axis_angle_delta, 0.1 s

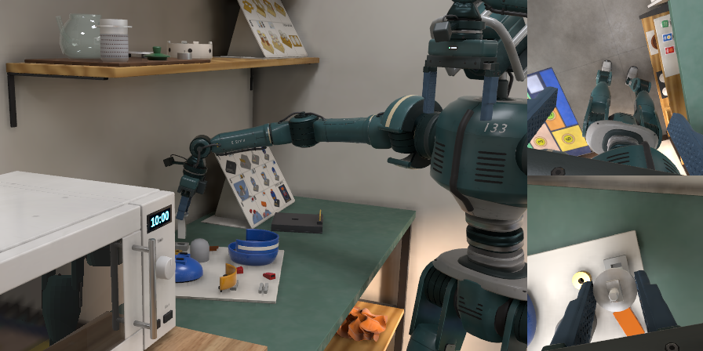R 389 -762 118, 21 -18 -96, -67 -74 -1, 39. L 333 117 508, 0 0 -100, 0 -100 0, 110. Base. Camera 1262 796 619, -59 -78 -21, -80 60 2

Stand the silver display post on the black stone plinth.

right position: -3.4 -0.3 3.2; gripper: 2.9
left position: 0.0 0.0 0.0; rotation: -0.39 -0.92 0.05 0.1
base: 0.0 0.0 0.0
